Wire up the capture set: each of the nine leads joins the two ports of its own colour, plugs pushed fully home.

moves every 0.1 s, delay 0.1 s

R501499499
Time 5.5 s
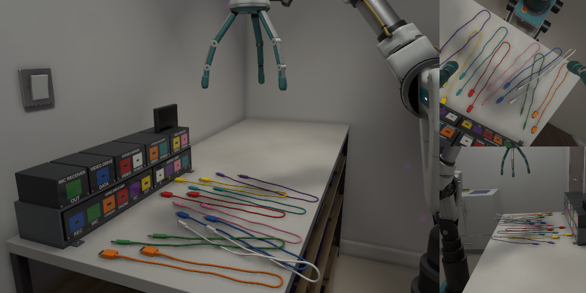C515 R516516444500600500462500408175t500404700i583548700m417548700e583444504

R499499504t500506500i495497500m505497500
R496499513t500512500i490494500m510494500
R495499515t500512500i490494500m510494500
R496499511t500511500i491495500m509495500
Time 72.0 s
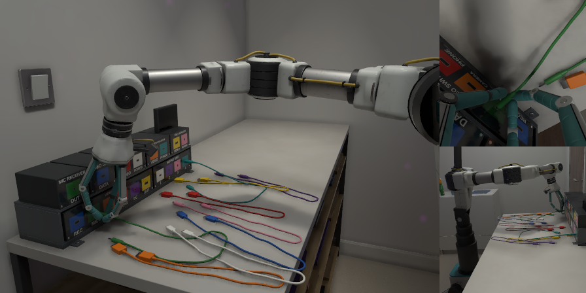C515 R434588434475596511484507402008t500484699i505504700m493504700e529514471

Ri499499499m505497500
R501499499t500501500i497498499m502499500
Rt500508497i490494495m509495496
Rt500514495i482490492m515491492
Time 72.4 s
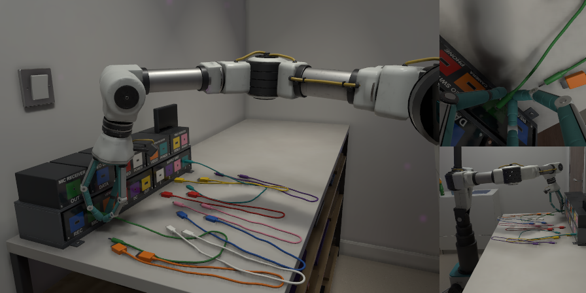C515 R434588434475596511484507402006t500484700i505503700m495503700e529514471

Rt500512495m515492492
Rt500512496
hold
hold
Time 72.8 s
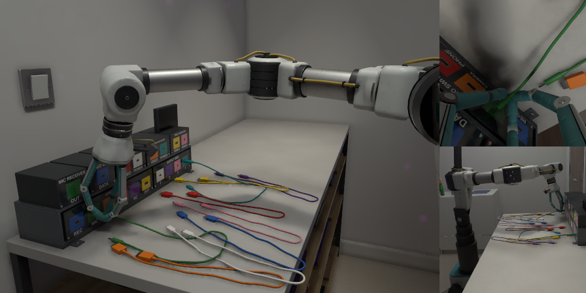C515 R434588434475596511484507402003t500485699i503502700m495502699e529514471

Rm515492493
Ri483490492
Rt500512496m516491493
Ri482490492
Rt500513496m517491492
Ri481489491
Rm518490492
Rt500515495i479488490m520489491
R499498499t500516494i478487488m521488489
R497498499t500517494i477487488m522488489
R496498499i476486488
R495498500t500518494i475485487m524487488
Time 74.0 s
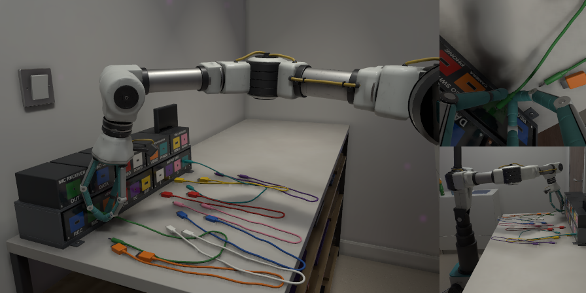C515 R433588434475596511484507402003t500486698i503502700m496503699e529514470

R494498501
R494498501
R493498501
R493498501
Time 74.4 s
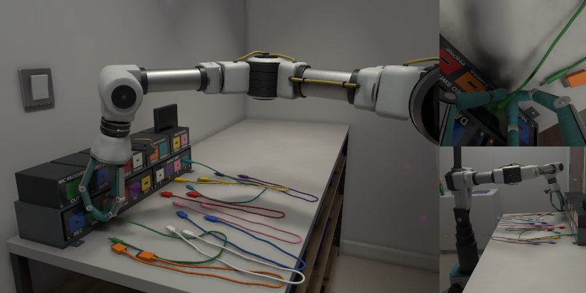C515 R433588434476596511484507402003t500486698i504502700m497503699e528514469

R493498501i474485486
Rt500516494m522487488
Rt500516494
hold
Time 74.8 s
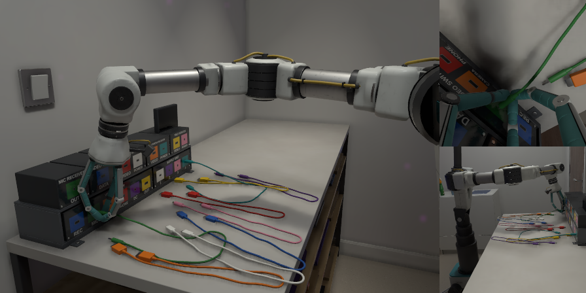C515 R432588435476596511484507402000t500489698i505499700m498501698e528514469

hold
R498496499t500514495i476490488m518489490
R500497498t500506498i489497494m506496496
R500498498t500496501i505506499m492505500
Rt500493502i510510500m487508501
Rt500493502i512510501
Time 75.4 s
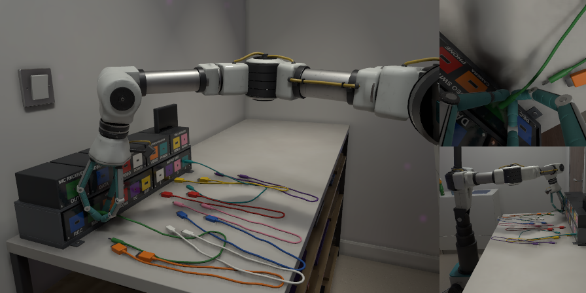C515 R432588434475596511484507402009t500485699i508504699m493505698e528514469

R501498498t500495501i508506501m490504502
R502497498501500500500t500499500i502501500m491502502
R504496498m491502502
R506495497m490502502
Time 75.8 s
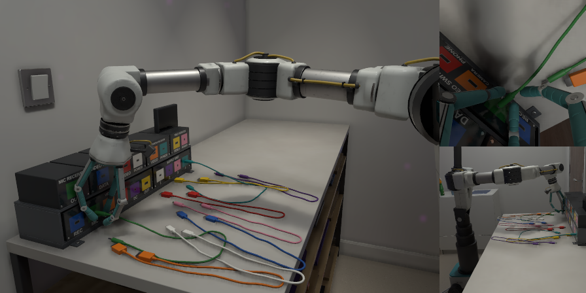C515 R432588434475596511484507402023t500481700i516510700m487509699e528514470

R506495497
R505496498500500500500
Rm498500500
Rm503499499
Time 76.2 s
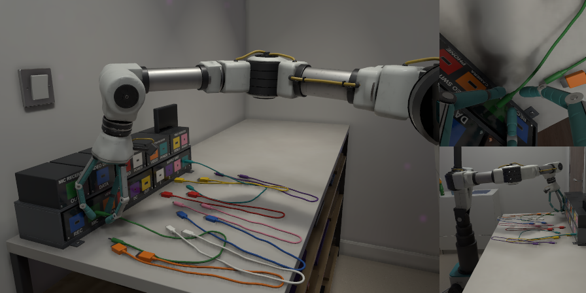C515 R434587434475596511484507402027t500481700i516509700m480510701e529513471

Rm504499499
Rm504499499
hold
R500499499t500506500i496497500m505498500
hold
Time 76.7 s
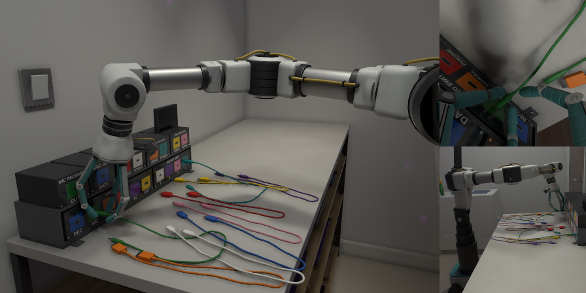C515 R434587434475596511484507402024t500482700i516509700m484509699e529513471

R499499499t500505500i496497500m504498500
Rt500501500i495497500m504497500
Rm504497500
Ri494497499m504497500
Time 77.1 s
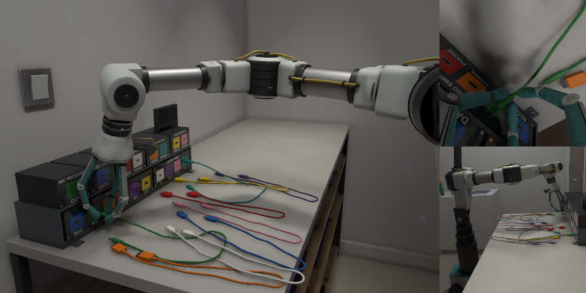C515 R434587434475596511484507402014t500486700i512507700m489506700e529513470

Ri498499499m505498500
Rm505498500
Rt500505498i495496498m504498498
Rt500513496i485491494m512492494
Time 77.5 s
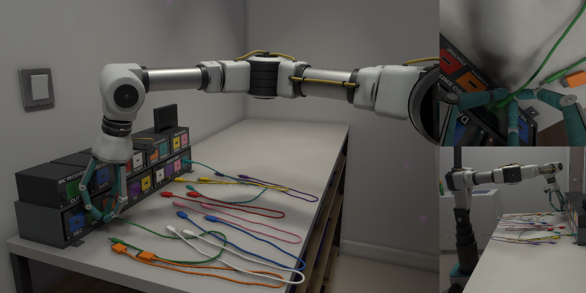C515 R433587434475596511484507402009t500486700i509506700m494505700e529513470

Rt500520492i477486489m520487489
Rt500521492i477485488m522486488
Rt500524490i476483486m526484486
R499498499t500527489i472481484m530481483
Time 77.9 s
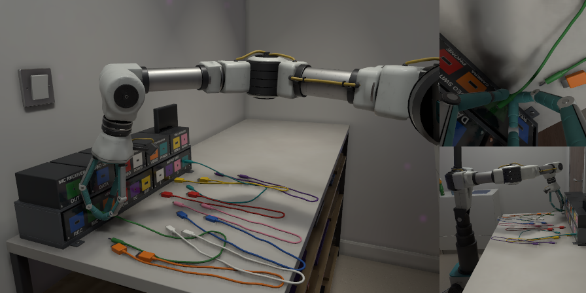C515 R433587434475596511484507402004t500488699i503505698m495504699e529513470

R498498500t500527488i471481483m531481482
R496498500
R495499501
R494499501
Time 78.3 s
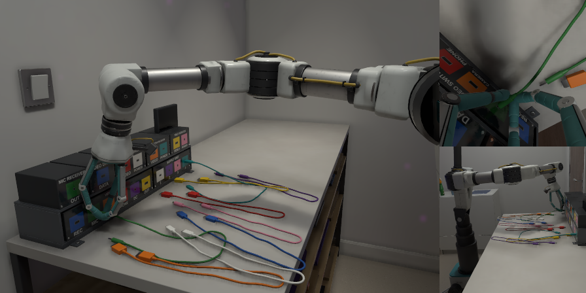C515 R433587434475596511484507402003t500489698i503505698m496505698e529513470

R493498502
hold
hold
hold
